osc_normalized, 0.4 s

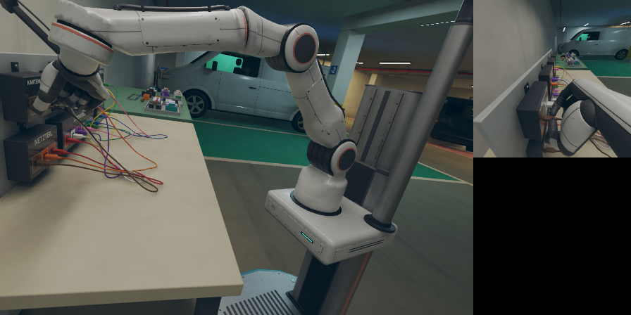R 803 -227 1050, 50 -36 -79, -44 -89 13, 0, tips 21 51 154, 26 78 158, 9 64 89, -14 61 80, -31 60 72. Base. Camera 709 496 1210, -50 -80 -31, -86 47 18

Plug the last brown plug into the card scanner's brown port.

[-0.052, 0.006, 0.002, 0.007, 0.006, 0.027, 1.00, 0.000, 0.000, 0.000, 0.000, 0.000, 0.000, 0.000, 0.000, 0.000, 0.000, 0.000, 0.000, 0.000, 0.000, 0.000, 0.003, -0.001, 0.000]
